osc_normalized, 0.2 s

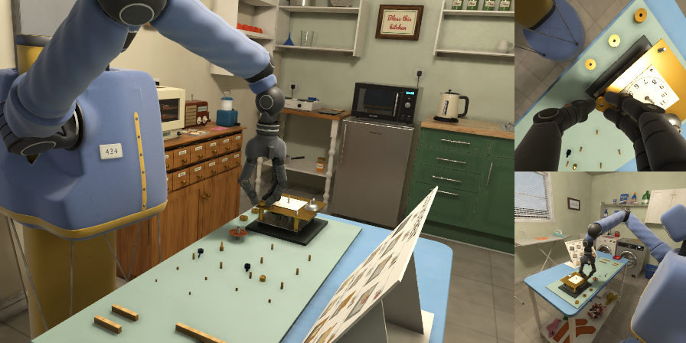R 565 127 103, 0 0 -100, 64 77 0, 12, tips 0 -19 177, 15 16 178, -15 17 178. Base. Camera 1141 -782 472, -53 81 -26, 82 57 8

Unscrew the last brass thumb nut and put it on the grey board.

[0.002, -0.005, 0.000, -0.002, 0.005, 0.581, 0.99, 0.000, 0.000, 0.000, 0.000, 0.000, 0.000, 0.000, 0.000, 0.000, 0.000, 0.000, 0.000]
